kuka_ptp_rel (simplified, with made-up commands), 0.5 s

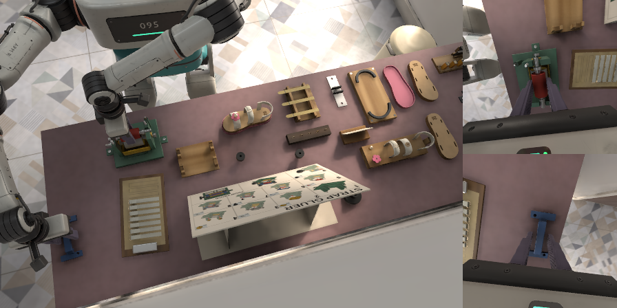R joints 101 30 -117 49 -68 81 7, 617 -323 23, 0 0 -100, 14 -99 0, 36. L joints 128 -12 -114 84 -47 69 -5, 361 -113 95, 0 1 -100, 100 10 0, 31. Torso joints 231. Base. Camera 776 85 999, -32 9 -94, 16 99 4

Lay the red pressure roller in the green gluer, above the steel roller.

R: PTP_REL {A1 0.02, A2 0.02, A3 -0.01, A4 0.05, A5 -0.01, A6 -0.01, A7 0.02}
R: GRIP(11.7)
L: PTP_REL {A1 0.02, A2 0.04, A3 0.00, A4 0.07, A5 -0.01, A6 -0.07, A7 0.02}
L: GRIP(42.1)
